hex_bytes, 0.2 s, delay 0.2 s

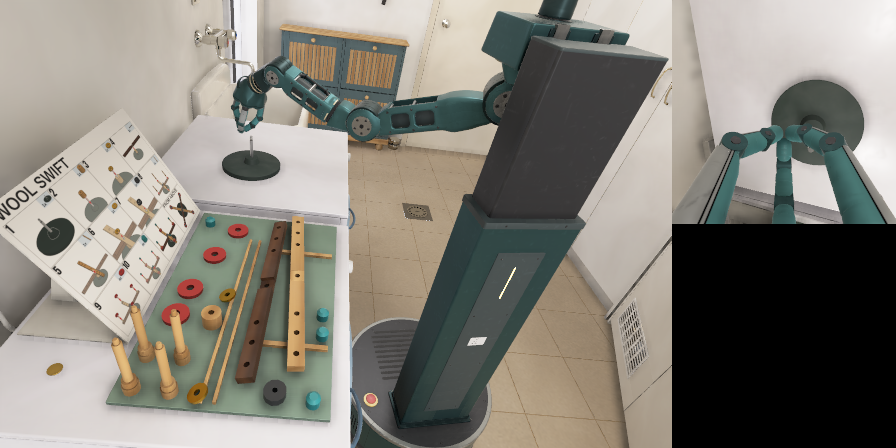R -232 497 1151, -26 95 17, 79 31 -53, 5, tips 0 -10 153, 9 5 152, -9 5 152. Base. Camera 621, 7 58 81, 99 -12 0

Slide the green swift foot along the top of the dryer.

80188997F800800800F7B800800800800800800800800800800800800
